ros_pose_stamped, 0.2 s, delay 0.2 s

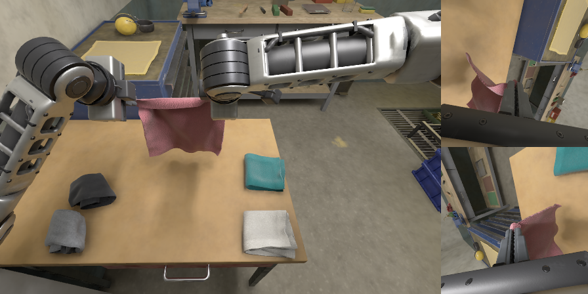R 509 -5 1074, 71 1 -71, -71 -2 -71, 3. L 505 211 1073, 70 1 -71, 71 1 70, 3. Base. Head 0 49. Camera 118 0 1347, 66 0 -75, 0 -100 0
right_pose: {position: {x: 0.5085, y: -0.0051, z: 1.0739}, orientation: {x: -0.660, y: 0.646, z: -0.271, w: 0.272}}
right_gripper: {position: 0.0031}
left_pose: {position: {x: 0.5047, y: 0.2112, z: 1.0732}, orientation: {x: 0.649, y: 0.659, z: 0.272, w: 0.266}}
left_gripper: {position: 0.0031}
base: {forward: 0.0000, left: 0.0000, turn_left: 0.000}
head: {pan: -0.001, tilt: 0.851}

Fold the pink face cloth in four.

right_pose: {position: {x: 0.5085, y: -0.0053, z: 1.0740}, orientation: {x: -0.660, y: 0.645, z: -0.272, w: 0.272}}
right_gripper: {position: 0.0013}
left_pose: {position: {x: 0.5046, y: 0.2114, z: 1.0733}, orientation: {x: 0.648, y: 0.659, z: 0.272, w: 0.267}}
left_gripper: {position: 0.0000}
head: {pan: -0.003, tilt: 0.853}
